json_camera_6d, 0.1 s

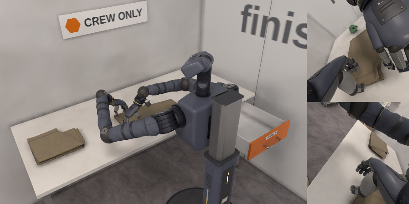R -124 143 1698, 12 83 55, -89 33 -31, 45, tips 15 17 124, 21 77 125, 4 77 125, -13 78 122, -28 80 109. L -211 82 1803, 9 83 55, -76 42 -49, 46, tips 15 -16 124, 21 -78 126, 4 -77 126, -13 -78 122, -27 -80 109. Base. Camera 1877, -4 -86 -51
{"right": {"position": [-0.124, 0.143, 1.698], "rotation": [0.436, 0.451, -0.779, -0.892, 0.331, -0.307], "gripper": 0.045, "thumb": [0.015, 0.017, 0.124], "index": [0.021, 0.077, 0.125], "middle": [0.004, 0.077, 0.125], "ring": [-0.013, 0.078, 0.122], "little": [-0.028, 0.080, 0.109]}, "left": {"position": [-0.211, 0.082, 1.803], "rotation": [0.639, 0.376, -0.671, -0.764, 0.417, -0.493], "gripper": 0.046, "thumb": [0.015, -0.016, 0.124], "index": [0.021, -0.078, 0.126], "middle": [0.004, -0.077, 0.126], "ring": [-0.013, -0.078, 0.122], "little": [-0.027, -0.080, 0.109]}, "base": [0.000, 0.000, 0.000]}

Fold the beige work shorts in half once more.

{"right": {"position": [-0.124, 0.143, 1.699], "rotation": [0.435, 0.448, -0.781, -0.892, 0.331, -0.307], "gripper": 0.046, "thumb": [0.015, 0.017, 0.124], "index": [0.022, 0.077, 0.125], "middle": [0.004, 0.077, 0.125], "ring": [-0.013, 0.077, 0.122], "little": [-0.028, 0.081, 0.109]}, "left": {"position": [-0.211, 0.083, 1.805], "rotation": [0.638, 0.374, -0.673, -0.764, 0.417, -0.493], "gripper": 0.046, "thumb": [0.015, -0.016, 0.124], "index": [0.021, -0.077, 0.126], "middle": [0.004, -0.078, 0.126], "ring": [-0.013, -0.079, 0.122], "little": [-0.027, -0.080, 0.109]}, "base": [0.050, 0.000, 0.000]}
